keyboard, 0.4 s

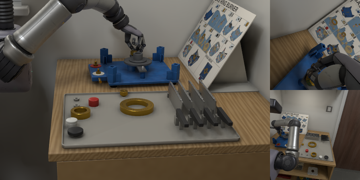R 4 481 1681, 0 100 0, 98 0 22, 0, tips 22 42 99, 19 48 104, 6 55 105, -8 36 47. Base. Camera 549, 1 36 93, 100 -2 0

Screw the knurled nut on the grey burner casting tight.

> q2 z38 thumb -6 -32 6 index 2 17 3 middle 0 16 4 ring 0 -1 6
